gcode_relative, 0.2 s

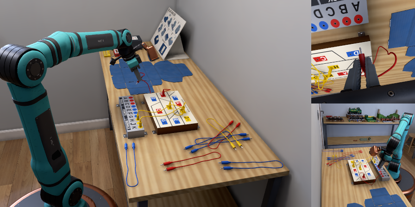R 536 280 951, 36 -6 -93, 15 99 0, 10. Camera 20 -981 1604, 37 78 -51, 90 -43 1

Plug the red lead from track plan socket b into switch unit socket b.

G91 G1 X-27.0 Y-9.1 Z-16.4 A-0.9 B-8.3 C1.1 S0.0
